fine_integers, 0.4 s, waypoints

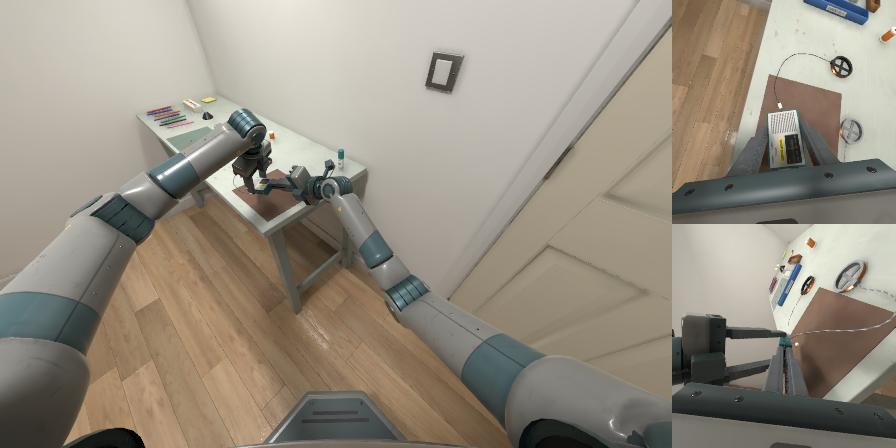R 766 198 94, 51 81 -29, 8 -39 -92, 4. L 789 265 82, 38 22 -90, 86 -44 26, 59. Camera 137 0 551, 69 -1 -72, -2 -100 0
76584,19773,9430,-18913,2747,-5795,401,78903,26550,8229,25487,16565,7001,5949

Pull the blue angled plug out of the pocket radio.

76319,19252,9594,-18904,2741,-5802,18,78873,26482,8307,25488,16554,6996,4941
